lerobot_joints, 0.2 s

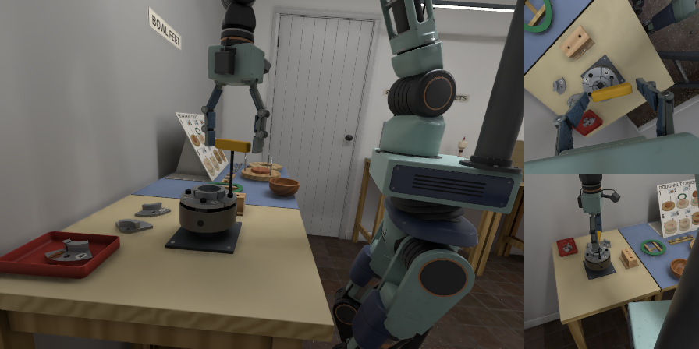R joints -27 21 7 107 -4 53 -47, 413 249 216, 0 -1 -100, -99 12 0, 104. Torso joints 432. Base. Camera 201 704 268, 29 -93 -22, -95 -31 8
{"j1.pos": -27.1, "j2.pos": 20.8, "j3.pos": 7.3, "j4.pos": 106.7, "j5.pos": -3.6, "j6.pos": 53.0, "j7.pos": -46.8, "grip.pos": 75, "t1.pos": 432.0, "forward.pos": 0.0, "left.pos": 0.0, "turn_left.pos": 0.0}

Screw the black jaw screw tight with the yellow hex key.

{"j1.pos": -26.9, "j2.pos": 21.0, "j3.pos": 7.4, "j4.pos": 106.3, "j5.pos": -3.3, "j6.pos": 53.5, "j7.pos": -47.2, "grip.pos": 46, "t1.pos": 432.0, "forward.pos": 0.0, "left.pos": 0.0, "turn_left.pos": 0.0}
